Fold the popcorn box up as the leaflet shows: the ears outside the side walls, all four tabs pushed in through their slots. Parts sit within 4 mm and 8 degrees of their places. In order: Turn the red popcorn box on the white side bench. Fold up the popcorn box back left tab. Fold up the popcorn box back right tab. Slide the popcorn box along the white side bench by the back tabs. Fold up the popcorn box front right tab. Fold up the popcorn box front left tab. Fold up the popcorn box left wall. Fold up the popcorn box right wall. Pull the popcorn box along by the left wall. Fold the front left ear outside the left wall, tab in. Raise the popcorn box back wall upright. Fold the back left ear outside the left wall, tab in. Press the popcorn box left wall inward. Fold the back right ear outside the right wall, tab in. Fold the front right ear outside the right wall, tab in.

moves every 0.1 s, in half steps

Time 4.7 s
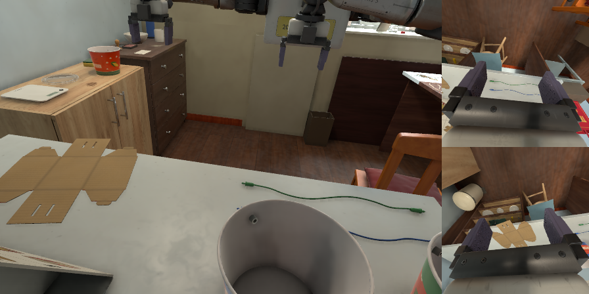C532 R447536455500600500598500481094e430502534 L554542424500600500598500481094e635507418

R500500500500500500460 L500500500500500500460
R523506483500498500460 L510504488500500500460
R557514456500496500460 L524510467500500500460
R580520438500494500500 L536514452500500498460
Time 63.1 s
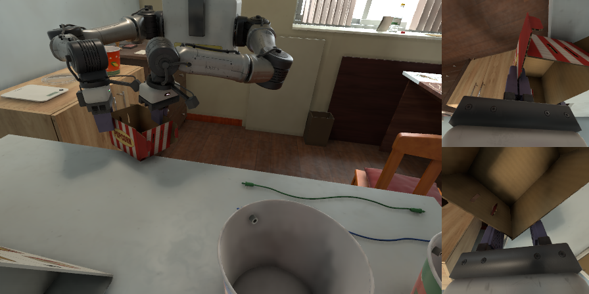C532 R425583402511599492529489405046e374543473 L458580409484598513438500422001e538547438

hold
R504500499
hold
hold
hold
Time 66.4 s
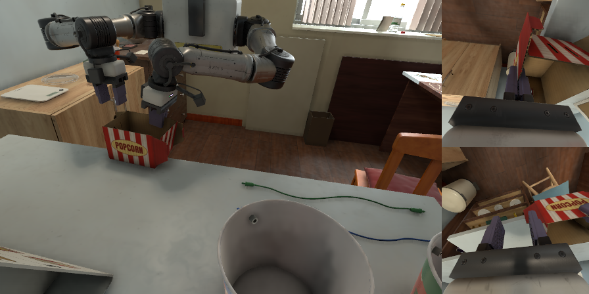C532 R424572419507600498596493474045e365536478 L458579403480598506474500403001e539546438

R490544469500480500500 L500500488500482500500
R490538461500488500500 L498500492500486500500
R493522463
R496508466
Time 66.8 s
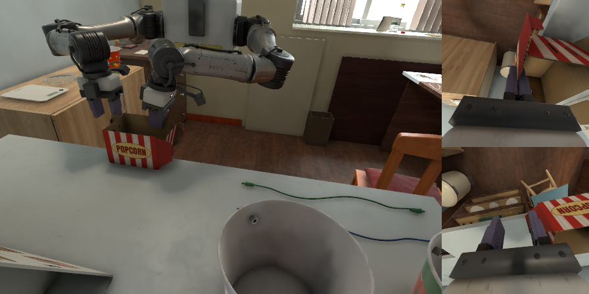C532 R422579411507600499598493481045e368540476 L458579401479598504482500402001e538546438

R498502470500500500500 L500500500
R503500473500498500500
R510498476498496500500
R512498477498494500500
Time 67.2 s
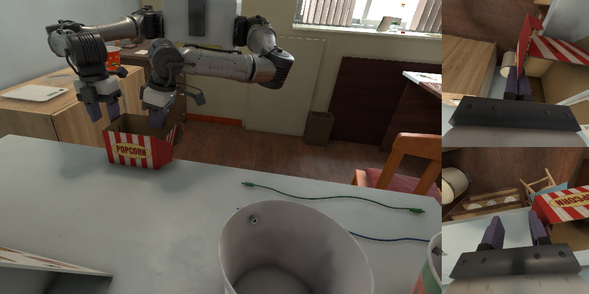C532 R423579406507600499598493483045e373540473 L458579401479598504482500402001e538546438

R512500479498492500500
R513500483498492500500
R512500488500492500500
R511500492
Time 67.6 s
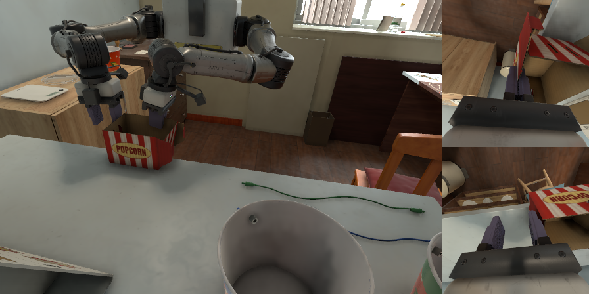C532 R426579402507600499599493490045e377539471 L458579401479598504482500402001e538546438

R509500496
R508500498
hold
R496494503
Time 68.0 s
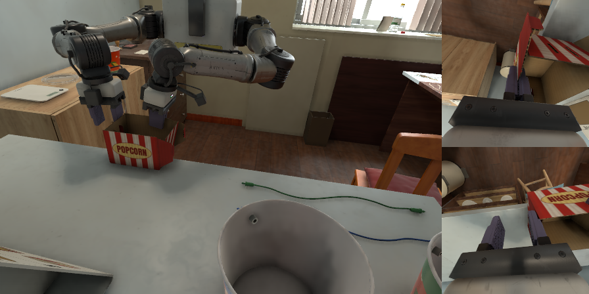C532 R427579402507600499599493490045e378539470 L458579401479598504482500402001e539546438

R491486504500504500500
R496468499500510500500 L498502500
R510458490500514500500 L500502500
R537468481502510508500
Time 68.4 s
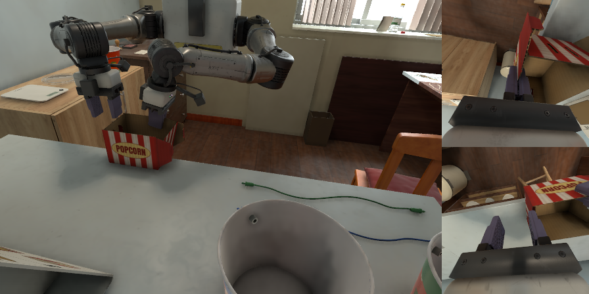C532 R427572400506600499598494482045e379537470 L458580402479598504482500402001e538546438

R554486475503504514500
R540498484e549484480
R513500495501500504500
hold
